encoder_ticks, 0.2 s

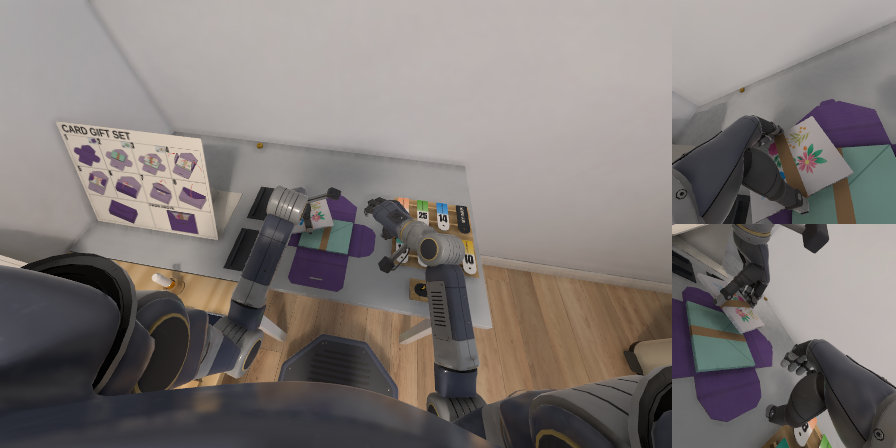R joints -19 1 8 106 27 -54 -39, 483 -39 75, 36 15 -92, 66 65 37, 60, tips 15 9 124, 21 84 125, 4 85 125, -12 86 121, -27 87 109. L joints 10 10 -22 106 -14 -81 37, 492 174 60, 5 -9 -99, -91 -41 -1, 96, tips 15 11 123, 21 -104 125, 4 -103 125, -13 -103 121, -28 -98 106. Torso joints 556. Base. Head 10 57. Camera 102 12 644, 53 9 -84, 17 -98 0
1829,2063,2135,3258,2353,1432,1603,60,15,9,124,21,84,125,4,85,125,-12,86,121,-27,87,109,2161,2166,1796,3250,1888,1121,2474,96,15,11,123,21,-104,125,4,-103,125,-13,-103,121,-28,-98,106,556,0,0,2048,2162,2697

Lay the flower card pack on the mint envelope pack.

1829,2063,2135,3258,2353,1432,1603,60,15,9,124,21,84,125,4,85,125,-12,86,121,-27,88,110,2162,2146,1789,3262,1932,1150,2396,84,15,-9,127,21,-99,126,5,-94,125,-12,-100,122,-28,-98,105,556,0,0,2048,2162,2697
